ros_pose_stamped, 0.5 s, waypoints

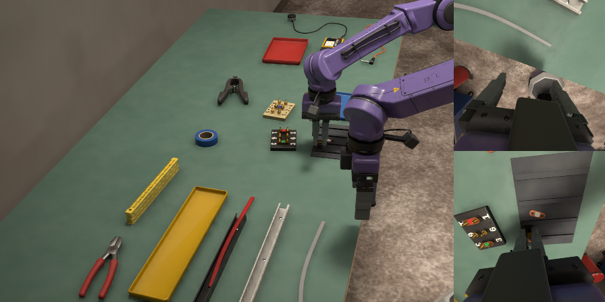R 621 -13 27, 0 0 -100, -100 5 0, 12. L 541 340 111, 0 0 -100, 0 -100 0, 94. Camera 644 1345 880, 14 -83 -55, -99 -13 -5
right_pose: {position: {x: 0.6213, y: -0.0134, z: 0.0271}, orientation: {x: -0.690, y: 0.724, z: -0.001, w: 0.001}}
right_gripper: {position: 0.0119}
left_pose: {position: {x: 0.5405, y: 0.3399, z: 0.1111}, orientation: {x: -1.000, y: 0.000, z: 0.000, w: 0.000}}
left_gripper: {position: 0.0940}

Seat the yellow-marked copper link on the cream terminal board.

right_pose: {position: {x: 0.6720, y: -0.1107, z: 0.0547}, orientation: {x: -0.868, y: 0.494, z: -0.047, w: -0.024}}
right_gripper: {position: 0.0103}
left_pose: {position: {x: 0.5400, y: 0.3396, z: 0.1108}, orientation: {x: -1.000, y: 0.000, z: 0.000, w: 0.000}}
